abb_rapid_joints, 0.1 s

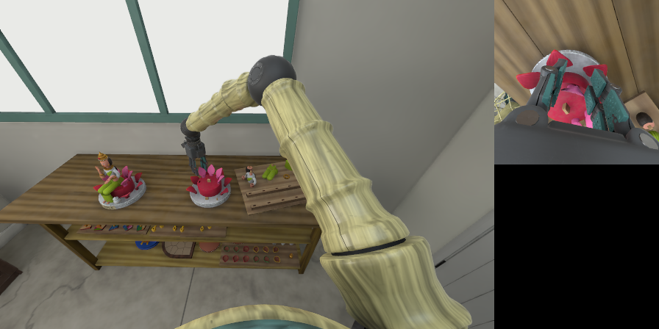R joints 117 3 30 70 -33 -58 8, 895 -27 113, -5 0 -100, 41 -91 -2, 41. Torso joints 640. Base. Head -19 38. Camera 132 -28 702, 75 -25 -61, -32 -95 0
MoveAbsJ [116.6,3.3,29.7,70.5,-32.8,-57.7,8.0], vmax, fine, tool0;
g_MoveTo 40.8;
Set_torso [640.4];
Set_base [0.0,0.0,0.0];
Set_head [-18.8,37.8];

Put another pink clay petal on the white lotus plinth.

MoveAbsJ [116.7,3.2,29.6,70.6,-32.9,-57.4,8.1], vmax, fine, tool0;
g_MoveTo 52.4;
